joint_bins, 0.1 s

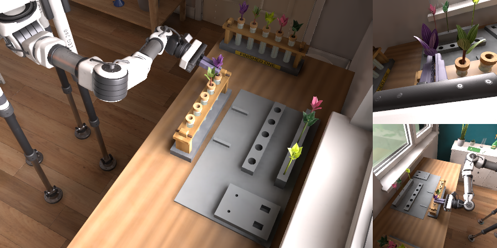R joints -12 95 -108 116 14 -97 111, 599 492 953, 88 42 -24, 43 -90 0, 5. Torso joints 622. Base. Camera 1271 -163 1880, -47 37 -80, 60 80 1

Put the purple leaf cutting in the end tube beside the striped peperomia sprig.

128 127 127 128 127 128 128 16 128 128 128 128
